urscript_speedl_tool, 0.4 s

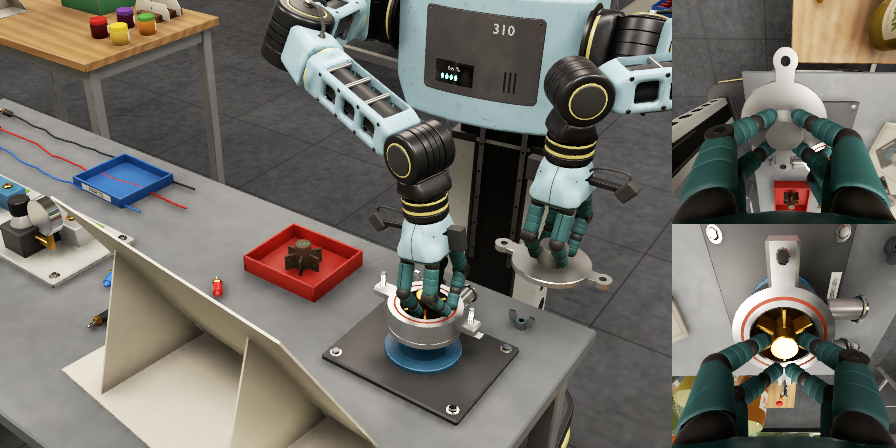R 129 657 858, 14 98 -10, 61 0 80, 26, tips 18 -21 131, 19 21 131, -19 9 127, -19 -9 127. L 279 577 868, 0 100 0, -60 0 -80, 13, tips 19 15 129, 19 -15 130, -19 -14 129, -19 14 129. Base. Camera 756, -1 52 85, 100 1 0

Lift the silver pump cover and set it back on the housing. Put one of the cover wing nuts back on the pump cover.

speedl(in_tool([-0.008, 0.011, -0.085, 0.00, 0.01, 0.00]), a=5) # right
rq_move(177) # right
set_thumb([0.000, -0.002, 0.000]) # right
set_index([0.000, 0.001, 0.000]) # right
set_middle([0.000, 0.021, 0.005]) # right
set_ring([0.000, -0.022, 0.005]) # right
speedl(in_tool([0.000, 0.000, 0.000, 0.00, 0.00, 0.00]), a=5) # left
rq_move(255) # left
set_thumb([0.000, 0.000, 0.000]) # left
set_index([0.000, 0.000, 0.003]) # left
set_middle([0.000, 0.000, 0.000]) # left
set_ring([0.000, 0.000, 0.000]) # left
set_base([0.000, 0.000, 0.000])
